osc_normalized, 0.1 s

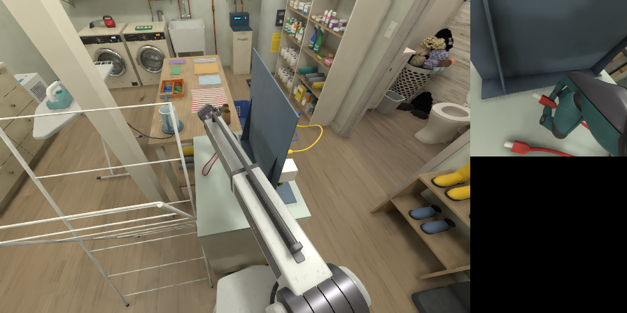R 761 199 967, 28 -3 -96, -55 -82 -14, 0, tips 17 35 105, 19 59 101, 7 32 69, -8 28 63, -17 31 55. Base. Head 0 49. Camera 33 172 1682, 66 0 -75, 0 -100 0

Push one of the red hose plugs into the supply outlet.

[-0.064, 0.038, 0.108, -0.020, -0.016, 0.096, 1.00, 0.004, 0.018, -0.018, -0.001, -0.016, -0.010, 0.000, 0.000, 0.000, 0.000, 0.000, 0.000, 0.005, -0.001, 0.012, 0.000, 0.000, 0.000, 0.000, 0.000]
